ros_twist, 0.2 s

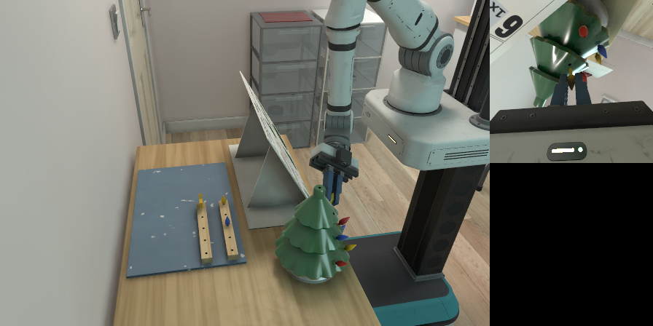R 422 316 936, 35 84 -41, -86 12 -49, 11. Base. Camera 732 964 1494, -14 -82 -56, -99 17 0

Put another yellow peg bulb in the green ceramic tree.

twist: {linear: {x: 0.004, y: 0.001, z: -0.004}, angular: {x: 0.00, y: -0.02, z: 0.00}}
gripper: {position: 0.000}
cmd_vel: {linear: {x: 0.000, y: 0.000}, angular: {z: 0.00}}
